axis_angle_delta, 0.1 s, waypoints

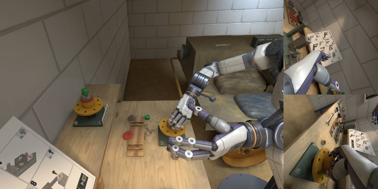R 529 -91 92, 58 -7 -81, 13 99 0, 47, tips 15 16 124, 22 77 125, 4 79 126, -13 70 121, -28 87 110. L 567 207 370, 86 -49 15, -51 -85 15, 96, tips 15 12 123, 21 -106 124, 4 -106 125, -13 -107 122, -28 -104 102. Base. Camera 647 511 658, 4 -83 -56, -100 -2 -4

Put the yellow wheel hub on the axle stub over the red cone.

right rotation: -0.98 -0.06 0.20 0.1; gripper: 3.2; thumb: 0.0 1.2 -0.2; index: -0.1 -0.7 -0.1; middle: 0.0 -0.4 -0.1; ring: 0.0 -0.1 0.0; little: 0.0 0.0 0.0
left position: -0.1 0.0 0.0
